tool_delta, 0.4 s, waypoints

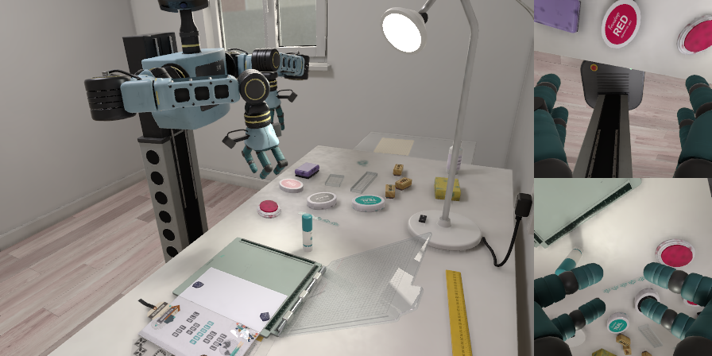R -25 360 811, 7 100 4, -46 0 89, 30, tips 19 -23 109, 19 24 110, -19 24 110, -19 -24 110. L -11 341 1112, 0 100 0, -35 0 -94, 112, tips 19 66 131, 19 -66 131, -19 -66 131, -19 66 131. Camera 535, -3 41 91, 100 6 0

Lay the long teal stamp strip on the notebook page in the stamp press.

R460495536495494444498t500501500i500498500m500498500r500502500 L500500500
